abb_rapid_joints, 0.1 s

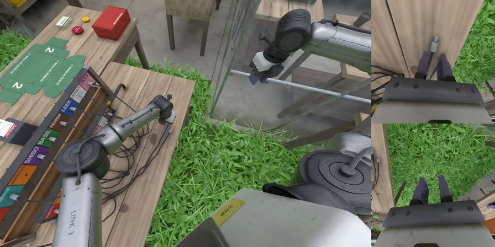R joints 60 95 -55 129 95 -92 55, 330 -450 333, 0 0 -100, -34 -94 0, 25. L joints 73 -5 -109 67 81 -68 19, 493 -110 57, 0 0 -100, -84 -55 0, 22. Torso joints 416. Base. Head -35 69. Camera 206 -32 739, 30 -21 -93, -57 -82 0
T_ROB_R: MoveAbsJ [59.8,94.6,-55.2,128.5,94.7,-92.1,54.9], vmax, fine, tool0;
T_ROB_R: g_MoveTo 25.5;
T_ROB_L: MoveAbsJ [73.1,-4.6,-108.5,67.0,80.5,-68.1,19.4], vmax, fine, tool0;
T_ROB_L: g_MoveTo 22.5;
Set_torso [415.6];
Set_base [0.0,0.0,0.0];
Set_head [-35.0,68.8];

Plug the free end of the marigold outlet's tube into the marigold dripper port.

T_ROB_R: MoveAbsJ [59.8,94.7,-55.2,128.6,94.7,-92.1,54.9], vmax, fine, tool0;
T_ROB_L: MoveAbsJ [71.4,-5.1,-109.1,65.0,79.7,-67.0,17.8], vmax, fine, tool0;
